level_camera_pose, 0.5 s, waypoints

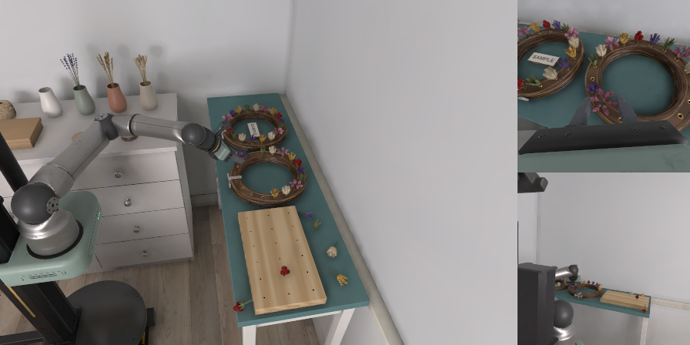R -64 845 1031, 61 71 36, 51 0 -86, 46. Base. Camera 928, 2 67 74, 100 -2 0
R484711508561571536551500414046 B500500500

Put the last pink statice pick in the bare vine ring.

R484718508561571536551500414044
